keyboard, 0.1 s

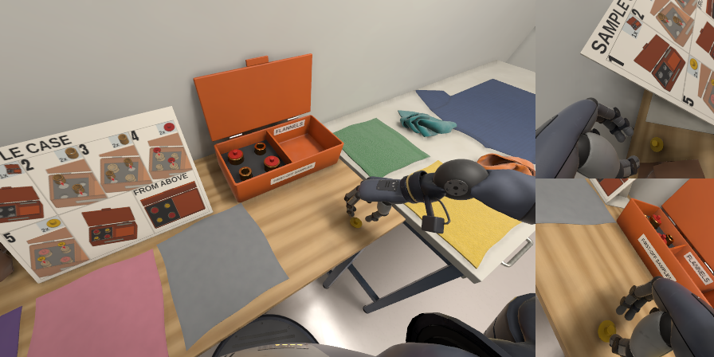R 245 482 282, 0 100 0, -85 0 53, 26, tips 16 26 124, 24 67 125, 6 67 125, -10 40 66, -21 39 60. L -659 382 200, 0 100 0, -33 0 -95, 26, tips 15 -26 124, 24 -67 126, 6 -67 126, -10 -40 66, -22 -39 59. Base. Head -8 50. Camera 1384, 0 77 64, 100 0 0

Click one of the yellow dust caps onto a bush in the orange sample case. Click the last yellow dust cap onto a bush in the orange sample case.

R> f1 x1 L> d2 f11 w5 e1
